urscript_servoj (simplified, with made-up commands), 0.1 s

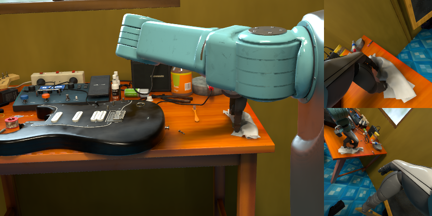R joints 111 46 -73 125 72 -82 54, 520 -120 200, 0 0 -100, 91 42 0, 96, tips 15 -12 123, 21 106 124, 4 106 125. L joints 111 44 -112 105 49 -53 73, 620 189 14, 0 0 -100, -99 12 0, 25, tips 14 -19 124, 15 -74 125, 7 -44 68. Torso joints 128. Camera -482 396 453, 94 0 -33, -1 -100 -4
right: servoj([1.9297, 0.8024, -1.2791, 2.1790, 1.2565, -1.4349, 0.9382])
right: rq_move(0)
right: set_thumb([0.015, -0.012, 0.123])
right: set_index([0.021, 0.106, 0.124])
right: set_middle([0.004, 0.106, 0.125])
left: servoj([1.9411, 0.7706, -1.9571, 1.8360, 0.8522, -0.9272, 1.2773])
left: rq_move(188)
left: set_thumb([0.014, -0.019, 0.124])
left: set_index([0.015, -0.074, 0.125])
left: set_middle([0.007, -0.044, 0.068])
set_torso([0.128])

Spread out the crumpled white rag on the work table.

right: servoj([1.9299, 0.8027, -1.2787, 2.1779, 1.2573, -1.4343, 0.9370])
left: servoj([1.9053, 0.6538, -1.9169, 1.8043, 0.8211, -1.0461, 1.4220])
left: set_thumb([0.015, -0.019, 0.124])
left: set_index([0.015, -0.076, 0.125])
left: set_middle([0.007, -0.044, 0.071])
